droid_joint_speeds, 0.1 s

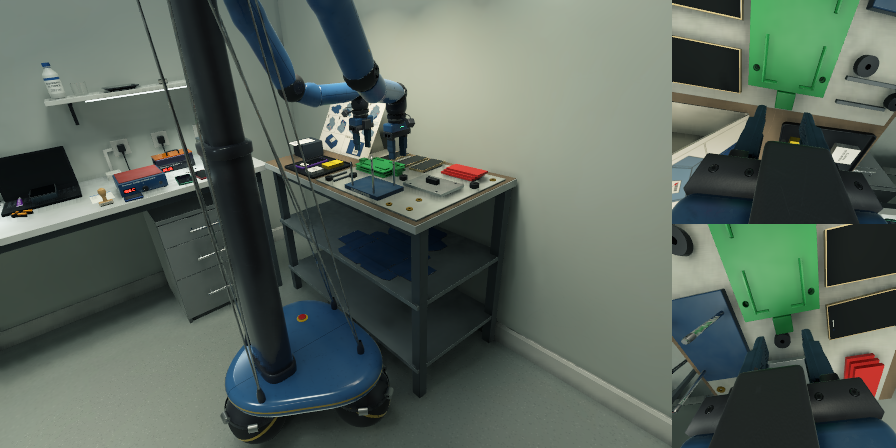R joints -28 32 47 0 -78 -62, 543 33 881, 0 0 -100, 100 0 0, 46. L joints 4 19 67 0 -86 -94, 543 245 881, 0 0 -100, -100 0 0, 46. Torso joints 831. Base. Camera -429 -992 1296, 49 76 -44, 81 -58 -10

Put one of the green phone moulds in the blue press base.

[0.00, -0.05, 0.18, 0.00, -0.13, 0.00, 0.51, 0.00, -0.01, 0.10, 0.00, -0.08, 0.00, 0.51, -0.066, 0.000, 0.000, 0.00]
